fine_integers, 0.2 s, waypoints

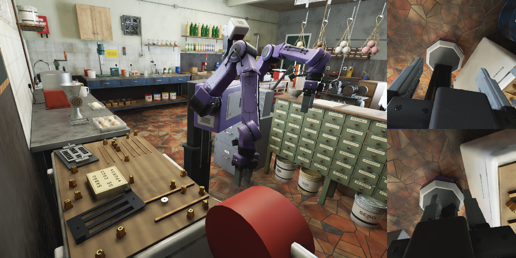R 372 -367 80, 0 -1 -100, -39 -92 1, 41. L 489 -12 338, 0 0 -100, 0 -100 0, 94. Base. Camera 628 -1047 562, -56 75 -36, 79 61 3
37174,-36684,8029,30708,-6259,7,4052,48911,-1173,33834,31392,-3,-5,9400,0,0,0

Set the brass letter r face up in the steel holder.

37084,-36897,7979,30731,-6264,12,4052,48833,-1509,33819,31417,-4,1,9400,4,0,-805
